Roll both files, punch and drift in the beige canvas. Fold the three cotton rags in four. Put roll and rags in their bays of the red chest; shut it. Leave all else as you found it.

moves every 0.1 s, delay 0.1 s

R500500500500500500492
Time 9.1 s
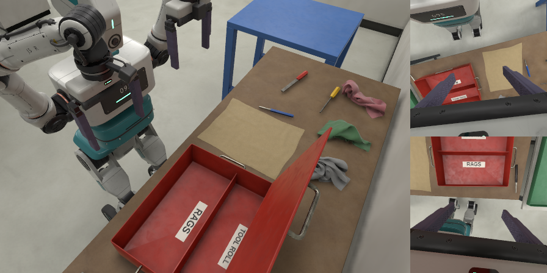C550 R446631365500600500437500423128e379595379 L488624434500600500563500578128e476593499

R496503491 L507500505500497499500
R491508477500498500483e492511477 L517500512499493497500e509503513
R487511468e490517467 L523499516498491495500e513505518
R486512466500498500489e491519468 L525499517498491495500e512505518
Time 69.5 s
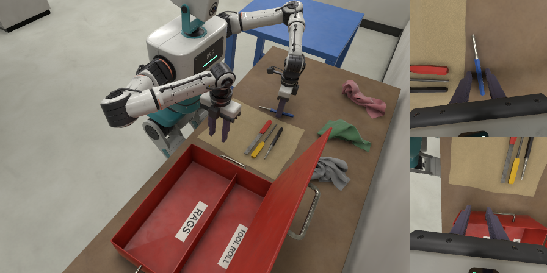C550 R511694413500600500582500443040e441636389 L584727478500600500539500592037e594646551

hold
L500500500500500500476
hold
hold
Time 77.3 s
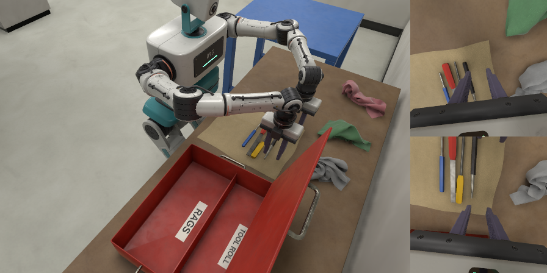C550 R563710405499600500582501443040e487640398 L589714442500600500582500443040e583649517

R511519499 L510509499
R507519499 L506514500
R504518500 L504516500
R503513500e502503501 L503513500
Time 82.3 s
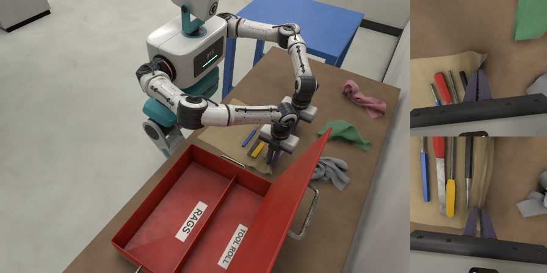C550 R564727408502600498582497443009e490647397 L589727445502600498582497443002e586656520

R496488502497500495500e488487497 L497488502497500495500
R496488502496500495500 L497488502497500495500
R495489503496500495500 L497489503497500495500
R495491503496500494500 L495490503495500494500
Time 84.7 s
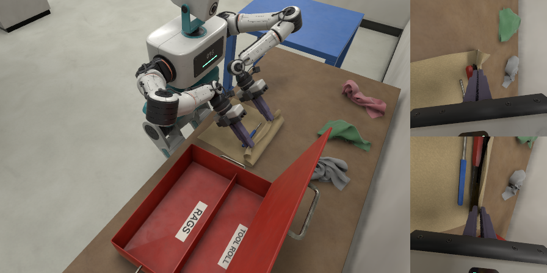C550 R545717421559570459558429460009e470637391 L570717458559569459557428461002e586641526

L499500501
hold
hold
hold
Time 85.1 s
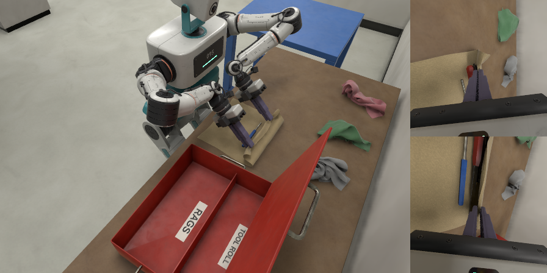C550 R544717421559569459557428461009e470638391 L570717458561567458555426462002e585641525

hold
hold
hold
hold
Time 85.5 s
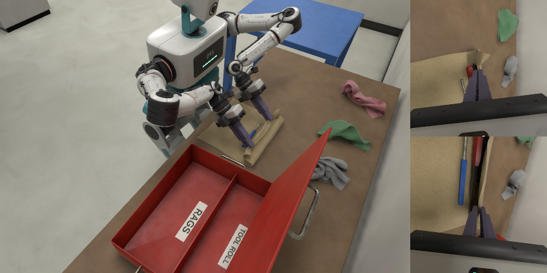C550 R544717421559569459557428461009e470638391 L570717458561567458555426462002e585641525

R498501501501500502500 L498501501502500502500
R496501503503500504500 L496501503503500504500
R495501504503500504500 L495501504503500504500
R494501504503500504500 L494501504503500504500
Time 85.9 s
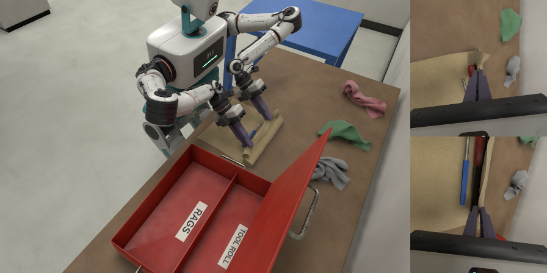C550 R543717422557572461560431459009e469637391 L568718459558571460558429460002e586641526

R494501504503500505500 L494501504503500504500e500496503
R494501504503501505500 L494501504503500505500
R494501503503501505500 L495501504503500505500
R496501503503500504500 L496501503503500504500
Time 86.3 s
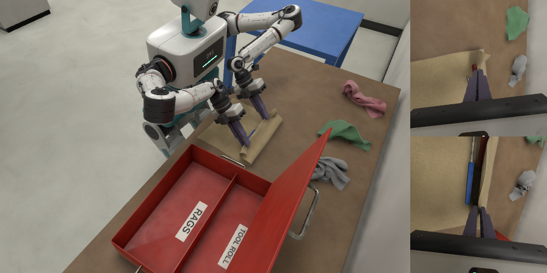C550 R541718424551578464564437456009e468636391 L566718461553576463563435457002e586640528

R498501502502500503500 L497501502502500503500
R499500501501500501500
R500500500
hold
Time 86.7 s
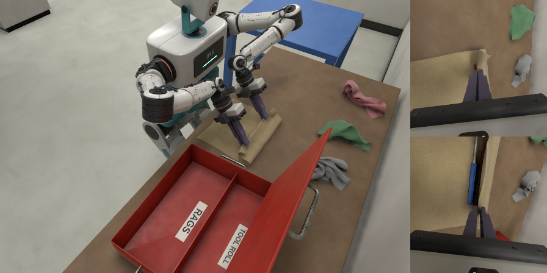C550 R540718425549580466566441454009e467635391 L565718462550579465565439455002e587640529

hold
hold
hold
hold
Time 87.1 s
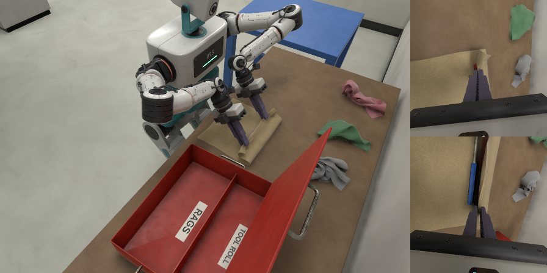C550 R540718425549580466566440454009e467635391 L565718462550579465565438455002e587640529

hold
hold
hold
R499499500500500500506 L500499500501500500513
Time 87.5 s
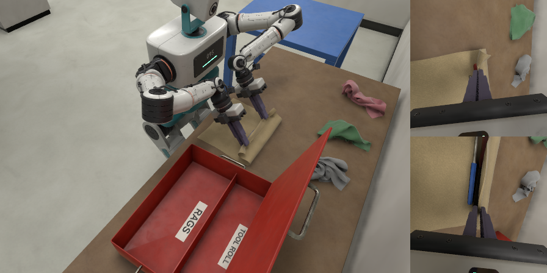C550 R540718425549580466566440454009e467635391 L565718462550579465565438455002e587640529

R498498501500500500521 L500498501501500500528
R497497501 L499497501
R497496501500500500524 L499496501501499501526
R497497502501500501500e496494501 L498496501502500503500
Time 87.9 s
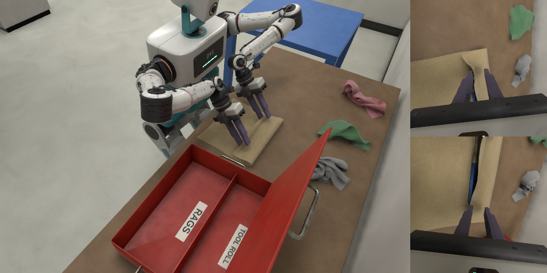C550 R539717425549580466566440454037e466635391 L565717462550579466565439455037e587640529

R497497502502499503508 L498496501502500504507
R497496502502500504500 L497497502502500504500
R497496502503500504500 L496497503503500504500
R495496504504500505500 L495495504504500505500
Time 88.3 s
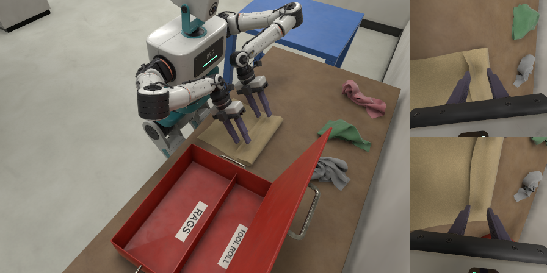C550 R538716426546583468568444453044e464633392 L564716463546583468568444453044e587639531

R493494505505500506500 L493494505504500506500
R491492507505500507500 L491493506504500506500
R489492508505500507500 L489492507505500507500
R487493509504500507500 L487492509505500507500
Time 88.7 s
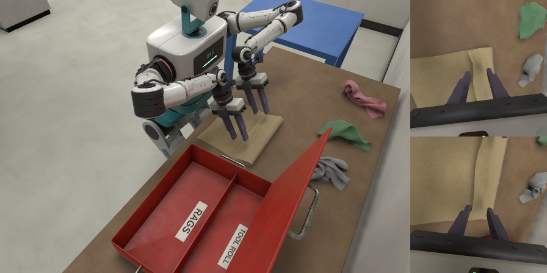C550 R535713428538589474573454449044e461631392 L560713465539588473573453450044e588638533

R486493509504500507500 L486493510505500507500
R486494510505500507500 L486495510505500507500
R485497510505500507500 L485497511505500507500
R482500512505500508500e498497501 L482500513506500508500e500499500
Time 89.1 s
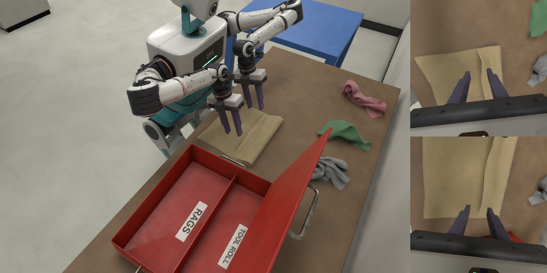C550 R529710432529594480577465447044e459629392 L554710469529594480577465447044e588637535

R479503514506500508497e498497502 L480503514506500508497
R477505516506500508500 L477505516506500508500
R475507517506500509500 L474507517506500509500
R474508518506500509500 L474508517506500509500
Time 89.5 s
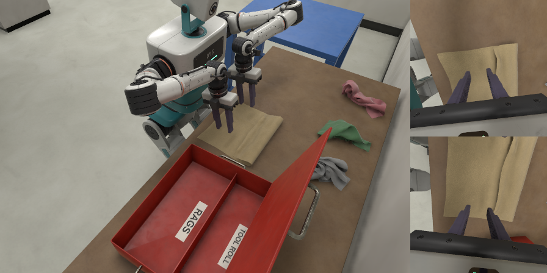C550 R518711439516598490581481444044e458629392 L544711476516598490581481444041e588638534

R476509517506500509500 L476509517506500508500
R479509514506500509500 L479509515506500508500
R483509511506500508500 L483509511505500508500
R489509508 L489510507503500505500
